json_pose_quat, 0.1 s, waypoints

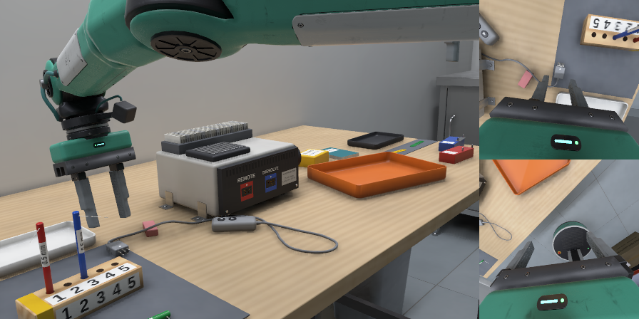R 550 98 1075, 0 0 -100, 0 -100 0, 110. L 563 718 859, -20 -14 -97, -55 84 -1, 42. Camera -126 644 1103, 95 -18 -24, -20 -98 -4
{"right": {"position": [0.550, 0.098, 1.075], "rotation": [0.001, 1.000, -0.001, -0.001], "gripper": 0.110}, "left": {"position": [0.563, 0.718, 0.859], "rotation": [0.114, 0.284, -0.951, 0.039], "gripper": 0.042}}

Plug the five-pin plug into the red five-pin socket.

{"right": {"rotation": [0.001, 1.000, 0.000, -0.001]}, "left": {"position": [0.563, 0.718, 0.835], "rotation": [0.113, 0.288, -0.950, 0.037]}}
